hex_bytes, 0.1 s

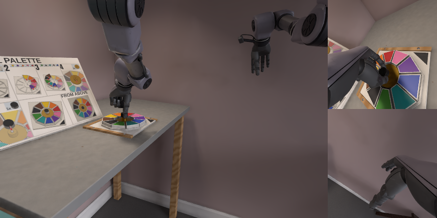R 433 45 935, 16 99 -2, 33 -4 94, 96, tips 15 -12 123, 26 105 124, 5 106 125, -16 106 122, -40 102 103. L -157 238 803, 0 100 -1, 42 -1 -91, 10, tips 14 -29 124, 22 -63 125, 5 -44 68, -11 -40 60, -27 -38 54. Base. Camera 286, 1 25 97, 100 -5 0

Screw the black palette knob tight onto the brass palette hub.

8008008008008008000008008008008008008008008008008008008008008008007F97FF8047F87F39C7FFF80D7FF7FF8008008008008007F48007FA7F4800800800800800800
